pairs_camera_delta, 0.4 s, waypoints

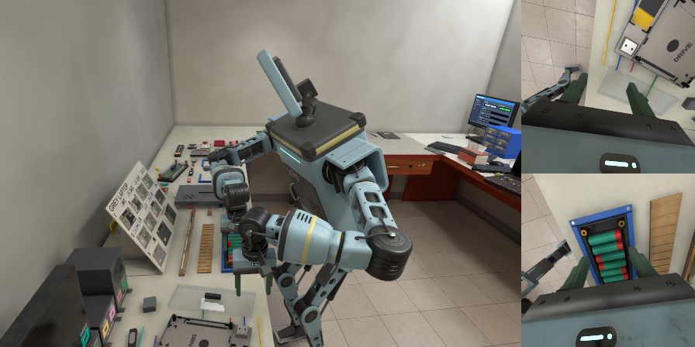R -84 258 1104, -3 92 39, -99 1 -11, 71. L -19 317 850, -3 92 39, -100 1 -10, 70. Base. Camera 1530, 4 -92 -39

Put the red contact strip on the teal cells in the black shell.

R: position x=+1 y=-34 z=-14 rotation rx=+0.1 ry=+0.0 rz=+0.0 | L: position x=+0 y=+0 z=+0 | base forward=+0 left=+0 turn_left=+0.0
